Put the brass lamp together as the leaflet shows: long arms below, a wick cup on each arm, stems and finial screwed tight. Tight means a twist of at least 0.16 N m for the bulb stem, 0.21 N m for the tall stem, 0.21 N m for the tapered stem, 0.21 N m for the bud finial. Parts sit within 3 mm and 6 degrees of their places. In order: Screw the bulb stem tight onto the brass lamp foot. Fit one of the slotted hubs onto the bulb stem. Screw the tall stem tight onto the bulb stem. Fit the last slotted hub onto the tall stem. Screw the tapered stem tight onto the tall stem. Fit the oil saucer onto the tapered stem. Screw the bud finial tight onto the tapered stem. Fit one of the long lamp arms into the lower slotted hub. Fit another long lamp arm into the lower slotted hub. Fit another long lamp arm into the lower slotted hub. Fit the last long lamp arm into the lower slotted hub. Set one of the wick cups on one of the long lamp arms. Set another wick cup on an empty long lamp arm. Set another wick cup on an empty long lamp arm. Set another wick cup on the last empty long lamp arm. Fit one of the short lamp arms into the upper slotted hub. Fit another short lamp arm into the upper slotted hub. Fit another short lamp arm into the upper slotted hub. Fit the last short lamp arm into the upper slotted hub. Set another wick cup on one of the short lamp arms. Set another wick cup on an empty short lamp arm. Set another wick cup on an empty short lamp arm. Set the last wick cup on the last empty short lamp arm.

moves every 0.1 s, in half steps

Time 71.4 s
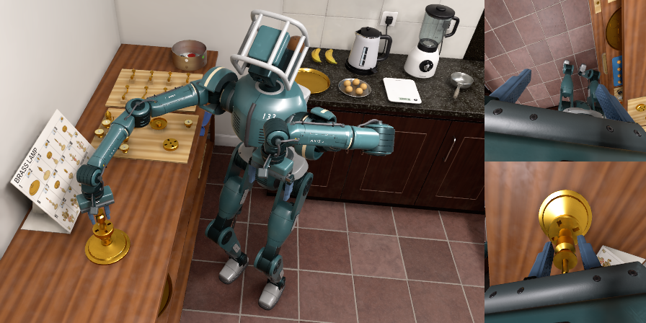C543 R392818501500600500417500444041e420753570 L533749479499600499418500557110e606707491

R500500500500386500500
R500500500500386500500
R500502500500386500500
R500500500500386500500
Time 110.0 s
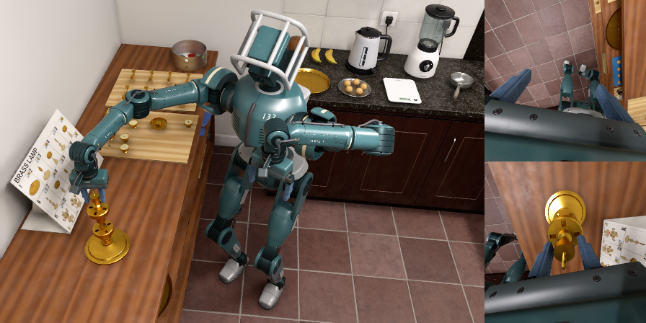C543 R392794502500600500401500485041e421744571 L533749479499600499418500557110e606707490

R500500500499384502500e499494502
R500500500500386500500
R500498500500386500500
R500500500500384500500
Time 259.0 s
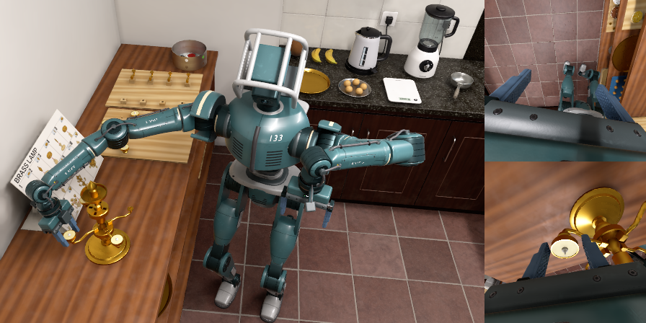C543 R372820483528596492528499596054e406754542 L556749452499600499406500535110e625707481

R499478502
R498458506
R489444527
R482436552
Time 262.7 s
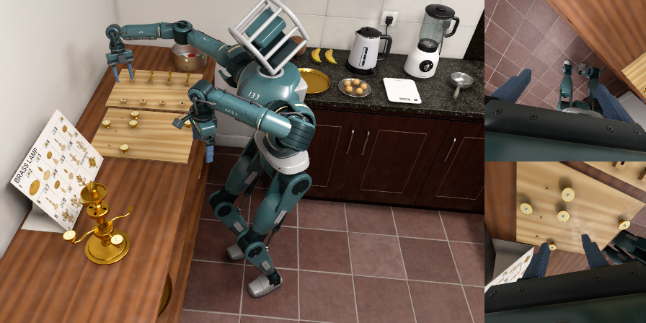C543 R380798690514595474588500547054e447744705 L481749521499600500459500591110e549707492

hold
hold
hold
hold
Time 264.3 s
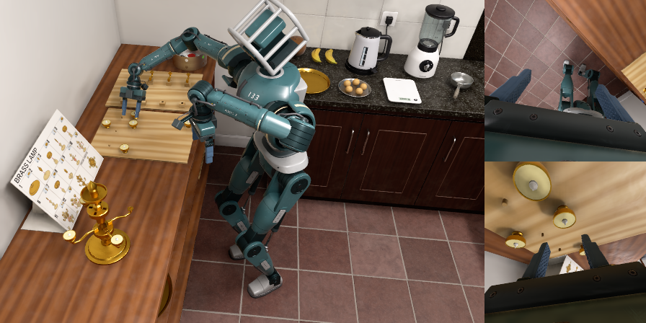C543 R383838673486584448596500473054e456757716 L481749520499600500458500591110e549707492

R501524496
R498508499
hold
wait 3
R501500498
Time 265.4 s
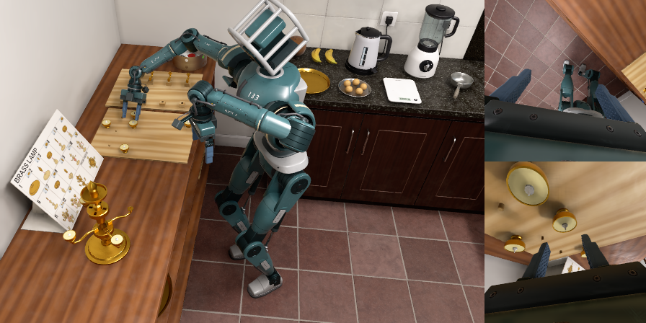C543 R383840673485584448596500472054e456758716 L481749520499600500458500591110e549707492

R506524502
R511548506500502500500
R509552505
R503542502500500500460
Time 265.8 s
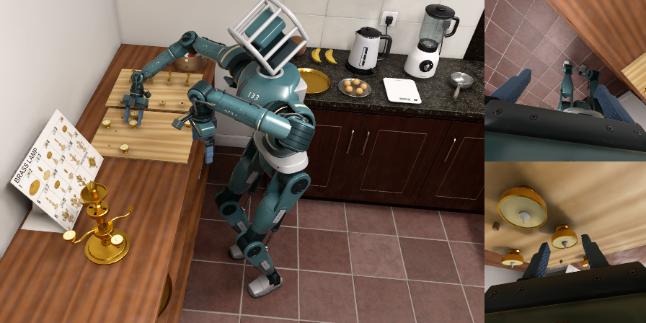C543 R385849673485584448596500471054e455761715 L481749520499600500458500591110e549707492

R500526500500500500460
R500510500500500500460
R498502499500500500460
R500500500500500500490
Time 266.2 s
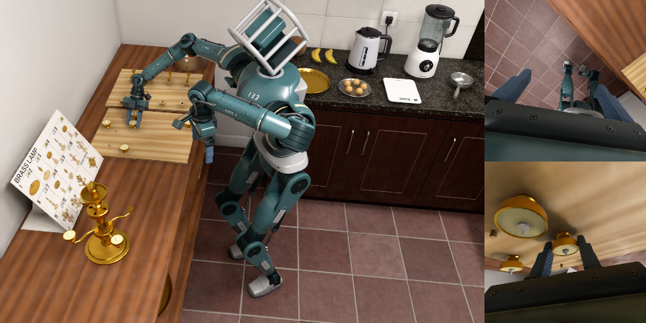C543 R384851673485584448596500472040e454763713 L481749520499600500458500591110e549707492

R500500500500500500490
R500500500500500500490
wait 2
R502476494
R505450481e509468515
R514438444500496500500
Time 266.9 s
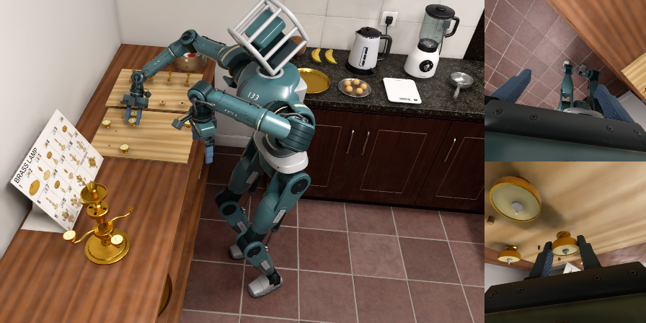C543 R385845671484584448596500472040e455760715 L481749520499600500458500591110e549707492

R525442408500494500500
R531452384501494498500
R529460377500494500500
R528468372500492500500
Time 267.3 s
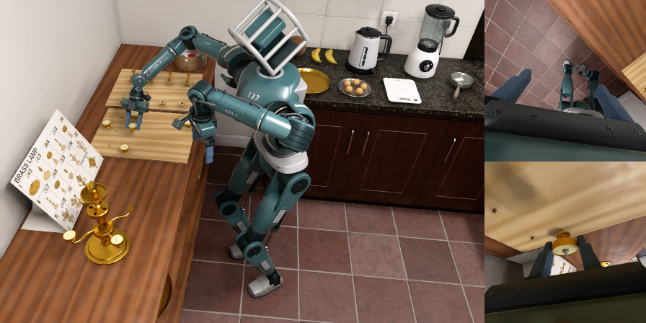C543 R391835646487584448597500476040e454755714 L481749520499600500458500591110e549707492

R527472370498492499500
R525474369498492499500
R523474372498494499500
R520476373500494500500e452476426
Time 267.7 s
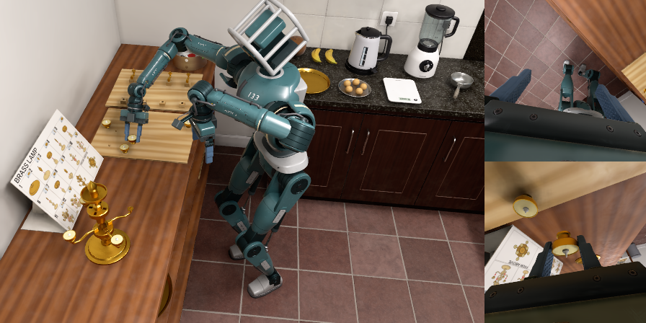C543 R396829617490584447598500481040e444751703 L481749520499600500458500591110e549707492

R520476373500492500500e452472413
R518474371500492500500e455480405
R517474373501492498500e464484404
R516474372500494500500
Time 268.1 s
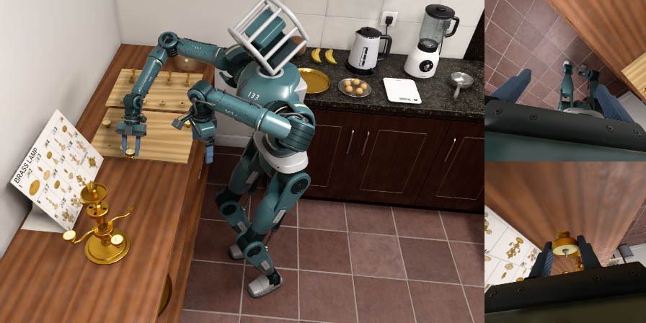C543 R400824590494585447599499487040e435747683 L480749520499600500458500591110e549707492

R517474373500494500500
R517470373500494500500
R517470373498494499500
R518470371497494500500
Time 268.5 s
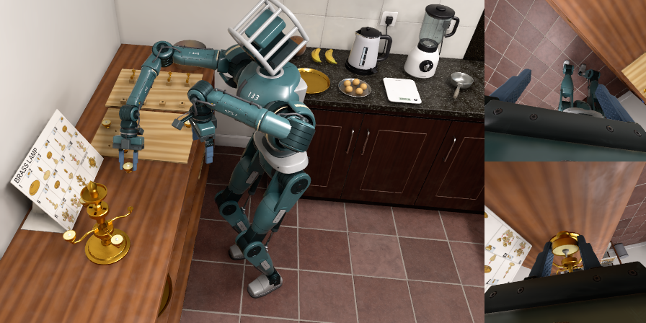C543 R404818562497584446600498492040e431745660 L481749520499600500458500591110e549707492

R521472371499494502500
R523472372500494500500
R523472372500496500500
R525476376499496502500
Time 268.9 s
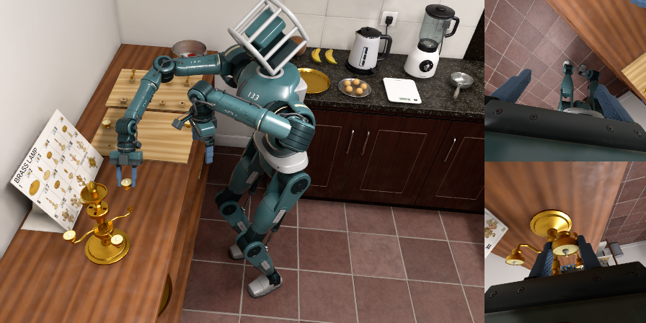C543 R409812534499585447600498496040e435747635 L480749520499600500458500591110e549707492

R526484388
R521498417499498502500
R514510447
R503510477
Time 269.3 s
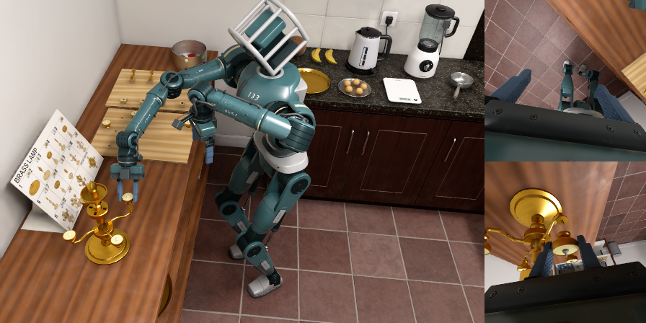C543 R413812519500584446600499497040e444752616 L481749520499600500458500591110e549707492

hold
hold
hold
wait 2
R502512501
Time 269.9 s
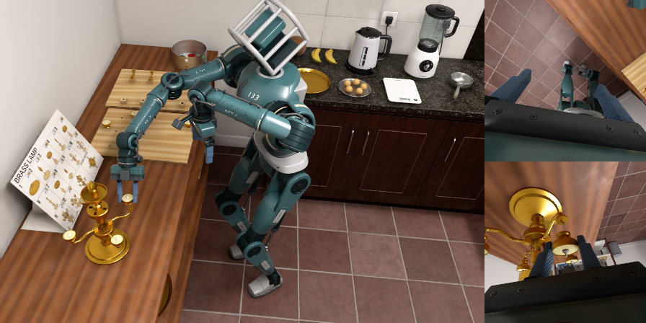C543 R413812518499584446600499497040e445753615 L481749520499600500458500591110e549707492

R503522502497500500500
R503524502
R500518500
R500516500
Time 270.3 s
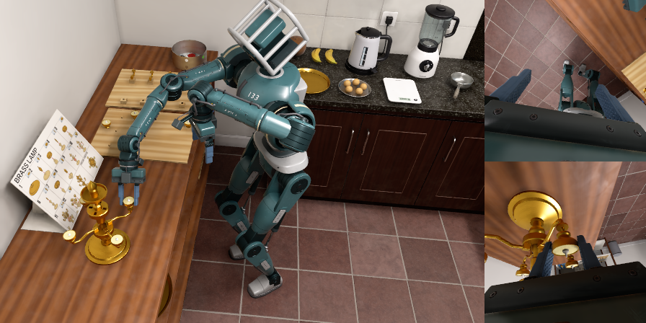C543 R413817518499584445600499497040e444755615 L480749520499600500458500591110e549707492

R500514500
R500510500
hold
hold
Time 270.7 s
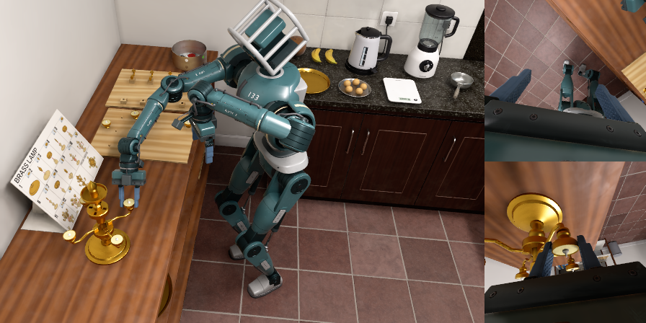C543 R413819518499584445600499497040e445757615 L481749520499600500458500591110e549707492

hold
R500504500
R500508500
R500508500
R500502500500500500514
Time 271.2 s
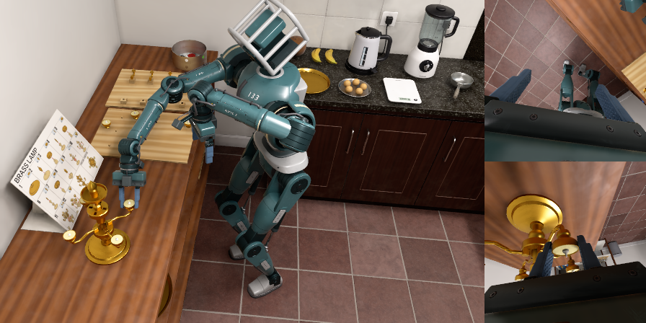C543 R413820518499584445600499497040e445757615 L481749520499600500458500591110e549707492

hold
hold
hold
R500496500
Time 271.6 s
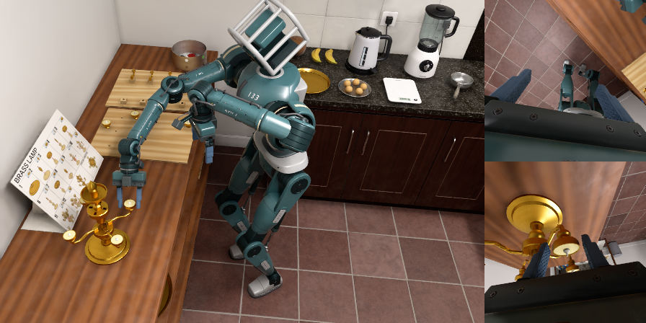C543 R413820518499584445600499497054e445757615 L481749520499600500458500591110e549707492

R499478502
R498462509
R498466537
R499480571503500500500
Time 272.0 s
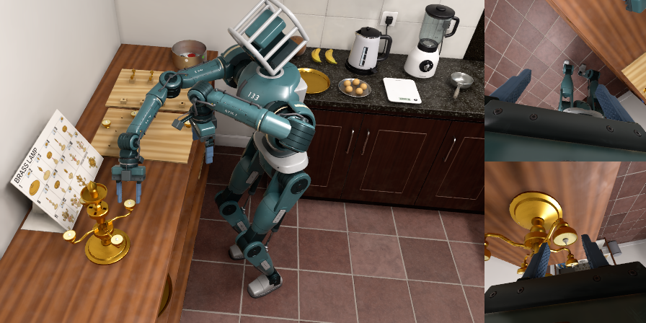C543 R413814521499584445600499497054e442752620 L481749520499600500458500591110e549707492

R499494607506500499500
R500504628506500499500
R503508638507500498500
R506510640507500498500
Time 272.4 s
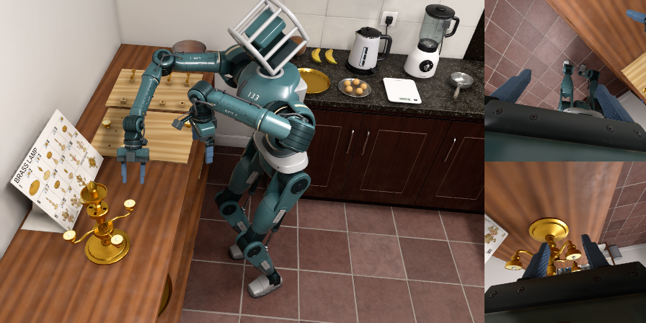C543 R413814547499586448600499497054e433742644 L481749520499600500458500591110e549707492

R508510640507498498500
R508510640508498499500
R511510640508500499500
R513510638508500499500
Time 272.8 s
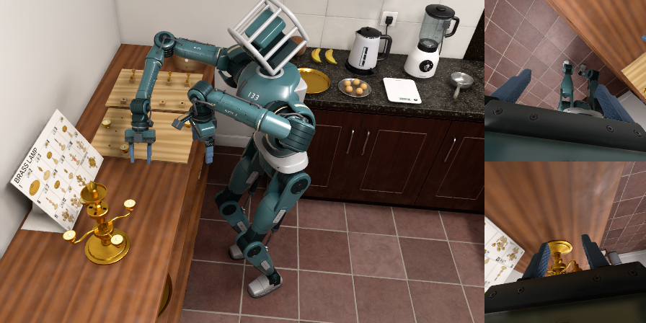C543 R415816577499588452600499497054e433737669 L481749520499600500458500591110e549707492

R514510639508500499500
R515508638508500499500
R518508637508500499500
R518506637508498499500e563538627
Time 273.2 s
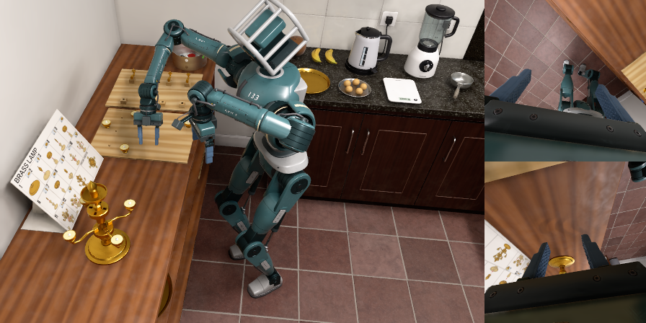C543 R418817606499590457600499496054e441737695 L481749520499600500458500591110e549707492

R518506637508498499500e575560624
R517506642510500500484e586556610
R518504640510500500500
R521502637510500500500
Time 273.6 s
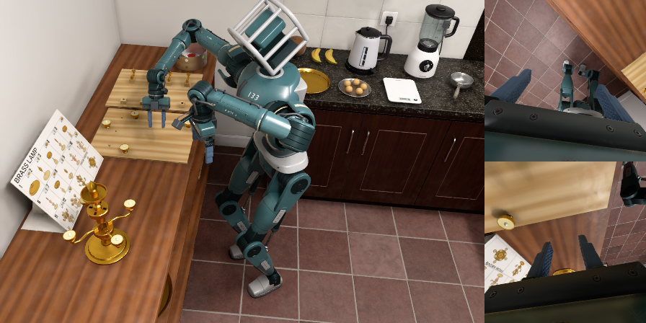C543 R422818636499593462600499496040e460749719 L481749520499600500458500591110e549707492

R523504638511500499500
R523504638511500499500
R523504641510500500500
R524502640510500500500e606542531
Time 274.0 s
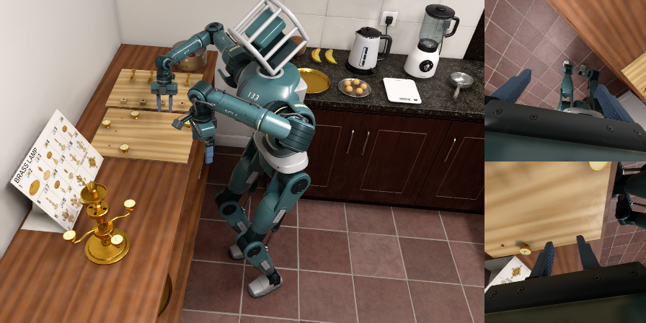C543 R428819665499595468600500496038e484758732 L481749520499600500458500591110e549707492

R525504638511500499500e599538520
R524504640511500499500e591534511
R526504641511500499500e580524505
R526504641511500499500e570514502
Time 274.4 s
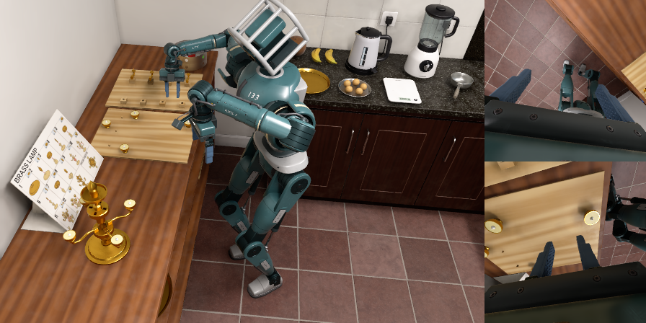C543 R433819694499597475600500495038e504766735 L481749520499600500458500591110e549707492

R526506641511500499500e561506500
R526506641510500500500e545504498
R524508640510500500500e532502498
R523510641511500499500e521496499
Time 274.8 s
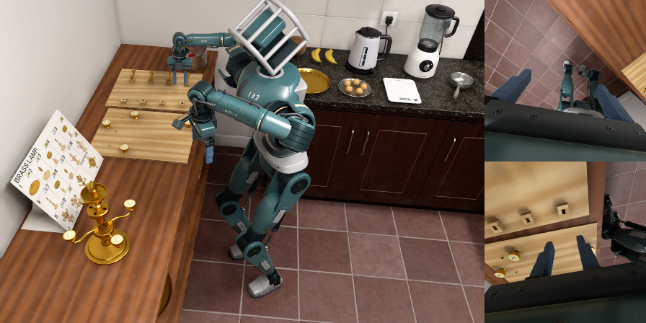C543 R439821723499598481600500495038e515767735 L481749520499600500458500591110e549707492

R520514641511500499500e510492500
R520518641511500499500e499492502
R517522642511502499500e486496502
R514526642511502499500
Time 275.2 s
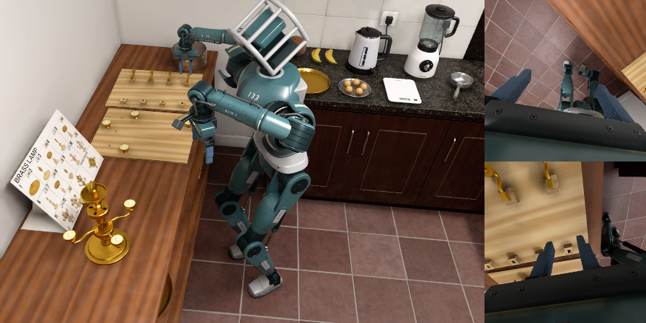C543 R443824753499599487600500494038e514766735 L481749520499600500458500591110e549707492

R509534636510500500500
R505540622510500500500
R501540588
R499534553506500499500
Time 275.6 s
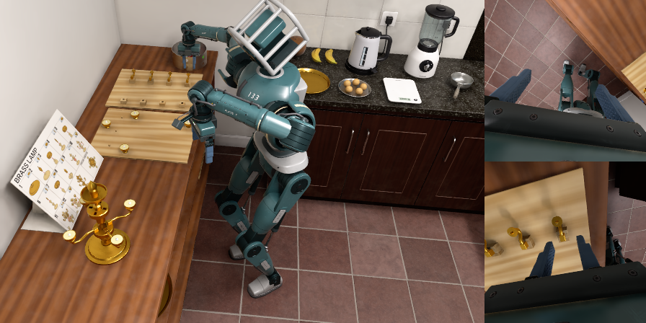C543 R445832777499600492600500494038e503765735 L481749520499600500458500591110e550707492

R500520526e481510495
hold
hold
hold
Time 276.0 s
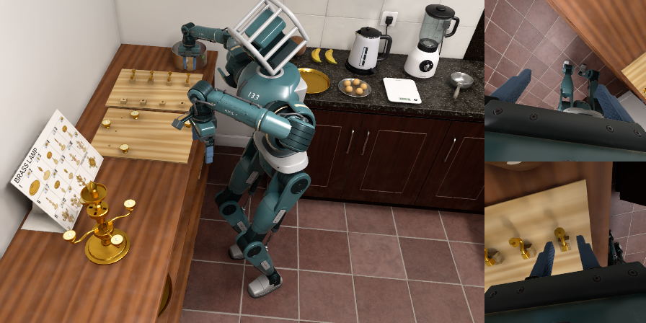C543 R445835780500600493600500494038e501766735 L481749520499600500458500591110e549707492

hold
R499500502
R493514502
R485538503
R485550503
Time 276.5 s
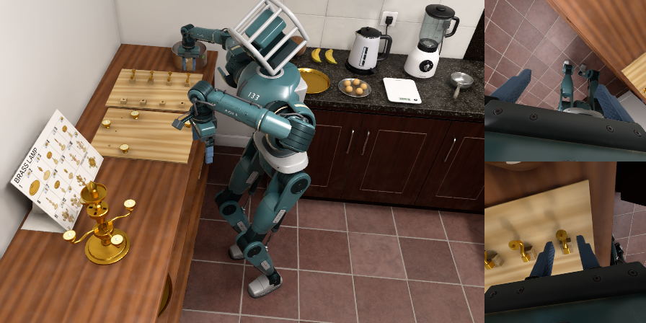C543 R443839780500600493600500494038e497767734 L481749520499600500458500591110e549707492

R490550503
R496538502499500502462
R500520500
R500506500
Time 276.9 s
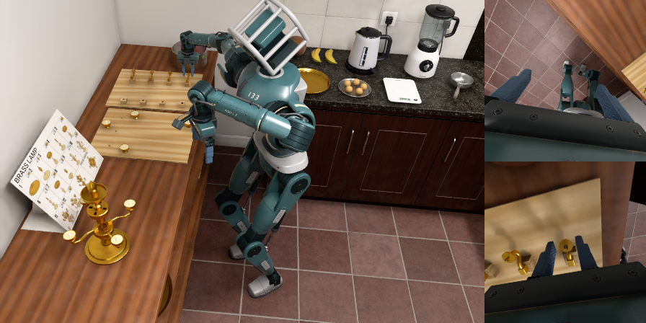C543 R442847780499600493600500494030e492770733 L481749520499600500458500591110e549707492

hold
hold
hold
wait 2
R500476500
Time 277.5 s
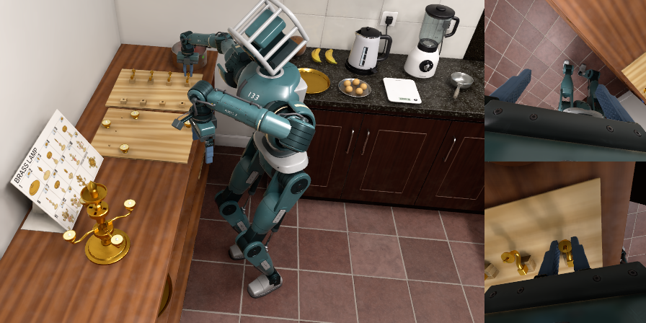C543 R442847780499600493600500494021e492770733 L481749520499600500458500591110e549707492

R500454497500498500500
R498438483500490500500e535478510
R495432465500480500500e542482511
R491424434501462498500e554482510
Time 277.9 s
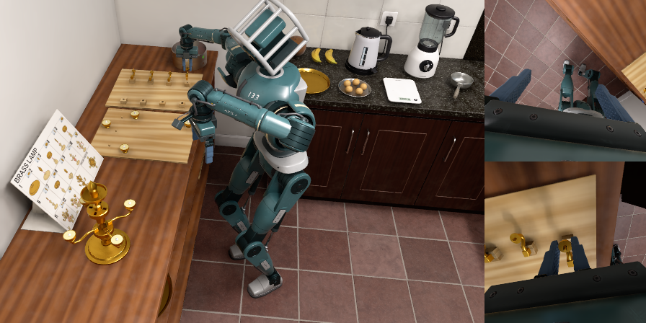C543 R441835777499600493600501502021e499766735 L481749520499600500458500591110e549707492

R490424410501448498500e553484507
R494438421502452501500
R497458446500466500500
R498482473498482499500
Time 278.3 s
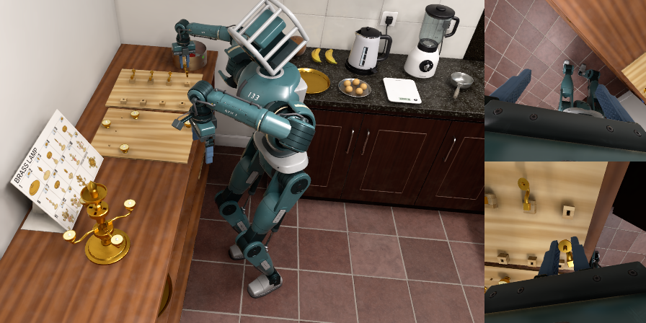C543 R440821762501600496594500533021e509763736 L481749520499600500458500591110e549707492

R497496490
hold
hold
hold
B501500505
